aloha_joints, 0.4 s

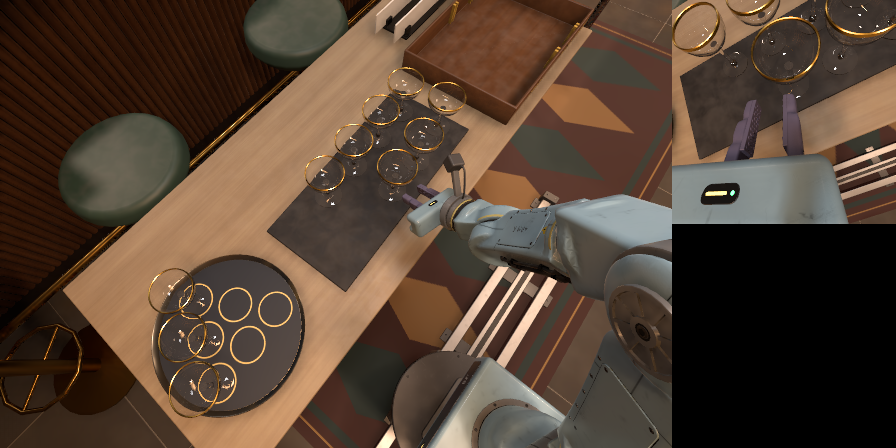R joints 23 24 -18 137 130 52 8, 487 -255 132, 82 -22 -52, -27 -96 -1, 27. Torso joints 493. Base. Camera 393 73 731, 28 -25 -93, -76 -65 -5
[0.408, 0.420, -0.311, 2.383, 2.264, 0.901, 0.141, 0.37, 0.493, 0.000, 0.000, 0.000]

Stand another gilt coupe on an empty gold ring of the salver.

[0.431, 0.651, -0.309, 2.306, 2.274, 1.082, 0.033, 0.37, 0.493, 0.000, 0.000, 0.000]
